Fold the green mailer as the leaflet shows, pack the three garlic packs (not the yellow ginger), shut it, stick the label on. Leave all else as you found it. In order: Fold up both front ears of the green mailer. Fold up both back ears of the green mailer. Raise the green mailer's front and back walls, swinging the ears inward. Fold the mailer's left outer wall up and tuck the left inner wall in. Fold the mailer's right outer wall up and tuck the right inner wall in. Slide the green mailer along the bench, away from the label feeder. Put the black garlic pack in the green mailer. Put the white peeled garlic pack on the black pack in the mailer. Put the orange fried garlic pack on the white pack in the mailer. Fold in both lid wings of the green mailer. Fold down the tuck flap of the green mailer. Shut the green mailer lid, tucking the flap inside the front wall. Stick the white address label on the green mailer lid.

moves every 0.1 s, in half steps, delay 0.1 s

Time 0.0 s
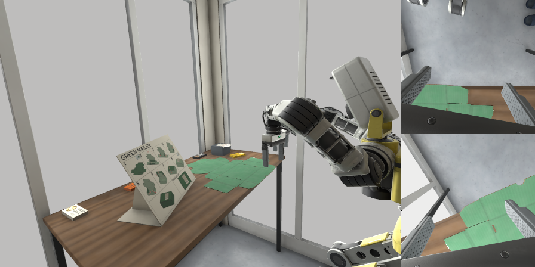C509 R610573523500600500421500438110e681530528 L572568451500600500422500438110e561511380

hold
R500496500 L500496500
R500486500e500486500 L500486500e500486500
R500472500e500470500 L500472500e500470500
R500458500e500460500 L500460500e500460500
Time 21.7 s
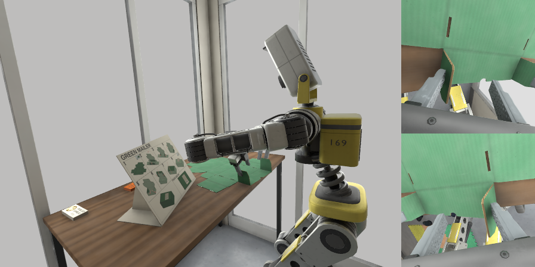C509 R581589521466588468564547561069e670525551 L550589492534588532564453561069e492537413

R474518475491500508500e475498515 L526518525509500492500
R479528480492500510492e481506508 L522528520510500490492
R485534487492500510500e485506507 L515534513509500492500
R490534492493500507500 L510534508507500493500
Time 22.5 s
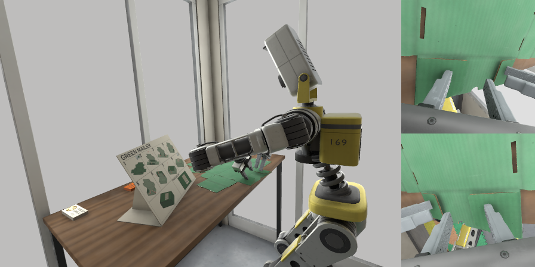C509 R574599515458582461560557556050e661526555 L556599498542582539559443556050e495547416

hold
R500494500503500495503 L500494500496500503503
R503482504507500493507 L495482497493500507506
R510468510513500485500 L487470488487500515500
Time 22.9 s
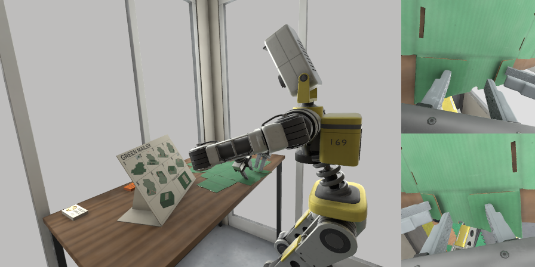C509 R574598515460584462561555557057e660526555 L556598498540583538560445557056e495546417

R520462518520500479500 L480460482480500522503
R528470529524500477500 L470468473477500525500
R530482539525500474506 L461480471477500525504
R514490550522500477500 L451490488478500521500
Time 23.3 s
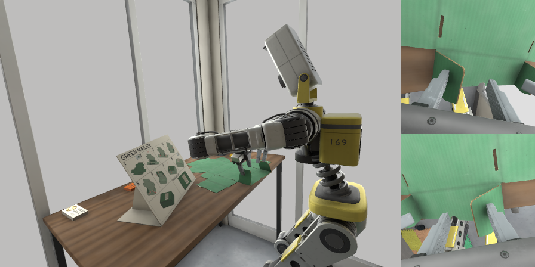C509 R579591520474593476568536564063e660523555 L551591493526593525568464564063e494537421

R493494563518500480504 L437496511481500518504
R469500576515500483500e444478516 L426502536485500515500
R450504584512500487505e429478515 L419504553486500513505
R445508589510500490500 L414508559490500510500
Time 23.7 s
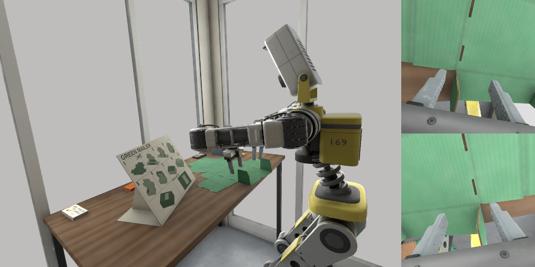C509 R574591537488599489572516568072e649518558 L535591499512599511571483568072e496530429

R447512591509500492504 L412512557492500510504
R453516591507500493500 L409516552494500509500
R458520592507500494503 L408520548495500507503
R462522592505500497500 L411522543497500505500
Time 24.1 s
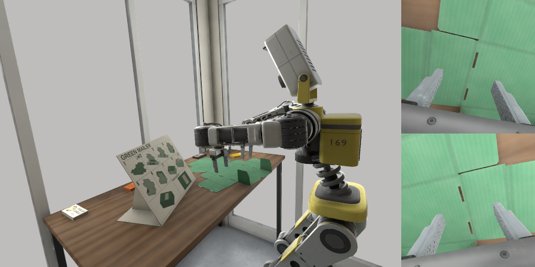C509 R565593554494600493573509568079e639517560 L518593509507600506572491568079e499530435

R464520585505500497500 L418522539499500504500
R474516564 L439518529499500504500
R484510540 L461512518
R494504520e485494499 L481506508
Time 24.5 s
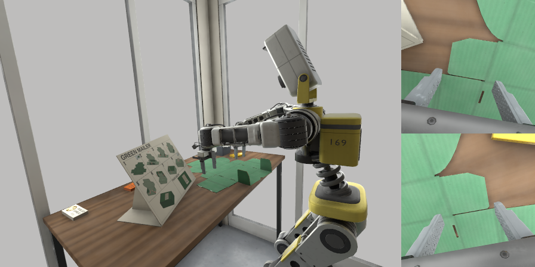C509 R559597570496600496573506568079e629520560 L503597516505600503573494569079e505532443

R499502506502500500500e494494499
L498500500
hold
hold
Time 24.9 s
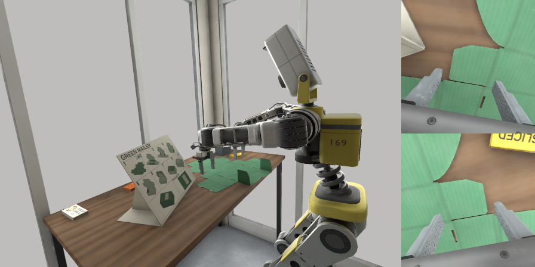C509 R558598571497600496573505569079e627519560 L501598517505600504573494568079e506533444

R498504500 L500504502
R498512500 L500512502
R498522500 L500522502
R498528498 L501528504
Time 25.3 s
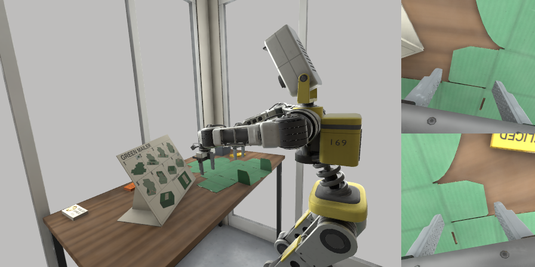C509 R558599571496600497573505569079e627520560 L501599517504600504573494569079e506533444

R498528498 L503528504
R500524500 L502522502
R500516500 L500516500
R498508498 L500510502
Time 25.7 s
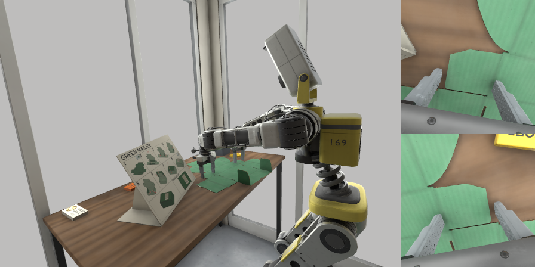C509 R558605571497600497573505569079e625522560 L501605518504600504573494569079e507536445

R493504493 L507504507
R487502488 L513502512
R487492488 L513494512
R494480493 L507482507
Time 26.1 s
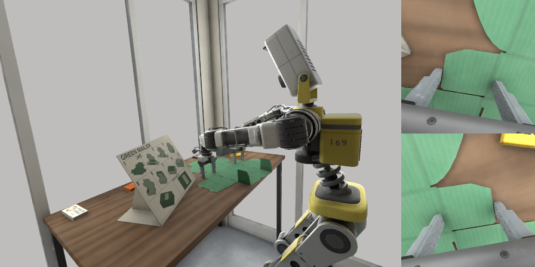C509 R556605570497600497573504569079e624523560 L503605519504600503572495569079e509537447

R494468493 L507470507
R492464491 L510464508
R487464488 L513464512
R487468488496500503500 L513468512504500497500
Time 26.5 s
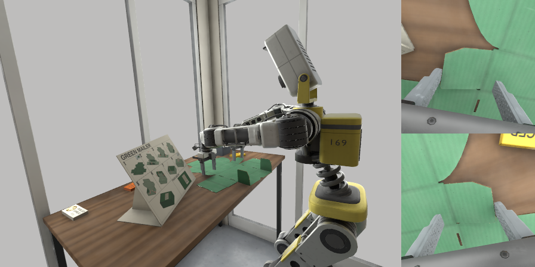C509 R556599569497600497573504569079e624521560 L503599520504600503572495569079e508534447

R500486498486500513500 L502486500512500487500
R513508512478500523500 L489506488522500477500
R515524515473500528500 L485524485525500472500
R510528510475500528500 L490528490525500472500
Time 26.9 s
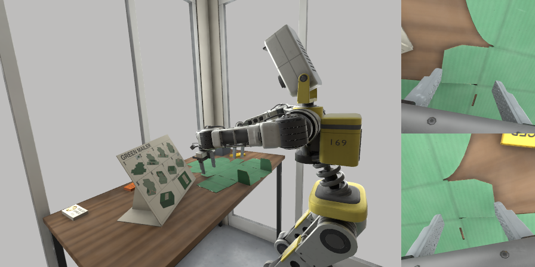C509 R556598570486598487572519567079e629521560 L502598519514598514571480568079e505534442

R500516502480500522500 L500516500522500477500
R493498493485500515500 L507498507517500484500
R490478492490500510500 L510478510510500490500
R490466490493500507500 L510466510507500493500
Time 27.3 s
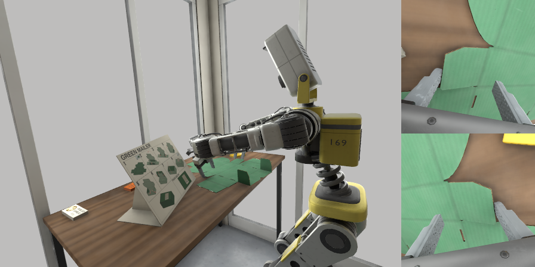C509 R556600570472592473567538563079e635527560 L502600519528592527567461563079e501541434

R482462481495500507500 L518462519507500494500
R476466474495500505500 L525466523505500495500
R467472468495500503500e486488501 L535472532503500495500
R462478463496500503496e480488500 L540478537503500495496
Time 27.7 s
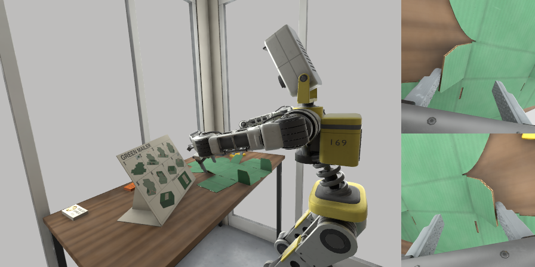C509 R552592566468590470566544562079e637525560 L506592523532590531565456562079e501539434

R464484465497500505500e479494498 L536484535
R469490470497500505493e482500502 L531488530504500497491
R470498472495500505500e484504499 L531496530505500495500
R470506472493500507490e482508500 L530506528507500493490
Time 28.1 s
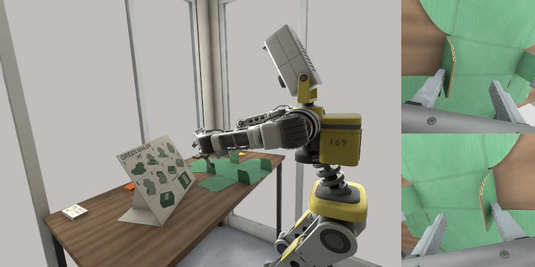C509 R545589559466588468564547560068e633524560 L514589530534588532564453561068e504538440

R474520475491500508500e484516499 L528520525509500492500
R478528480491500508492 L522528520509500492492
R485534487492500510500 L515534515508500490500
R490534490493500507500 L508534511507500493500
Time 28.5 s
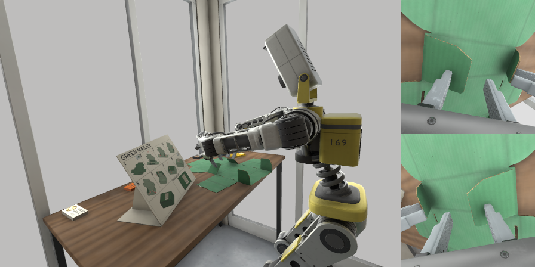C509 R539594554461584463561554558050e629527560 L519593535540584537561446558050e507541443

R494530493 L506530507
R495522495498500502500 L505524505502500500500
R497512496 L502514502
R498506498
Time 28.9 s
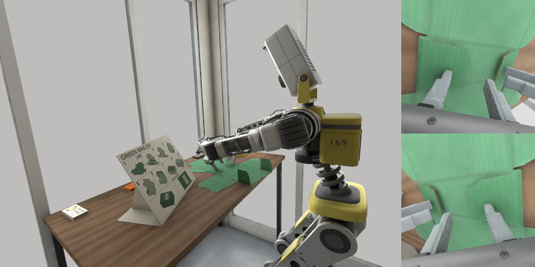C509 R538599553458582461560557556050e628531560 L521599536542582540560443556050e509546444

hold
hold
R500500500502500498500 L500496500496500503500
R500494500503500495504 L497484496491500506506
R503480504507500493500 L490468490486500513500
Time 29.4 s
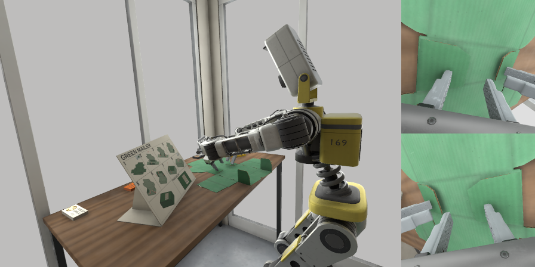C509 R538599553459583461560556557050e628530560 L521599536541583539560444557050e509545444

R507470507512500489503 L480460482482500520506
R515468513515500485500 L472468473479500525500
R521474520517500482500 L468482466477500525500
R523484524516500480500 L481490455483498526500
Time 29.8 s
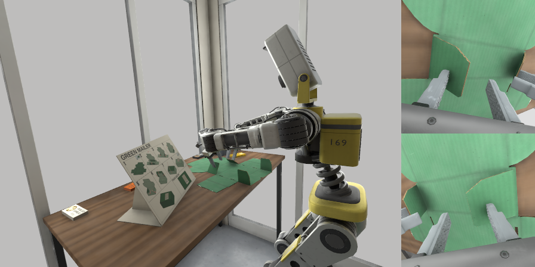C509 R540594554466588468564547561056e627525560 L517592533529592528567460563058e508537446

R526490525516498480503 L501494447491498526500
R523496524514498481500 L524500440499498527500
R517498523510500482500 L542502438507496525500e465474448
R513504522506498478500 L554504434511496524500e469472449
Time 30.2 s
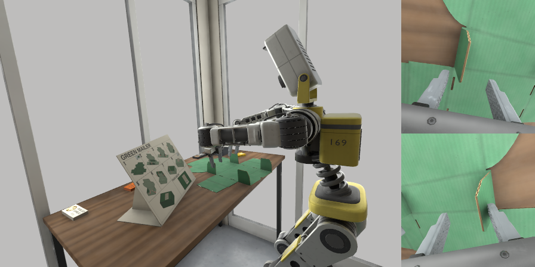C509 R545591560479595479569530566059e625520560 L516590522509597521572479566058e502531439

R506510521501498477500 L561504428513498526500
R502516520499498476500 L562504424513498526500
R498516521497498474497 L562500426512496526497
R498518519497496474500 L562502426512496526497
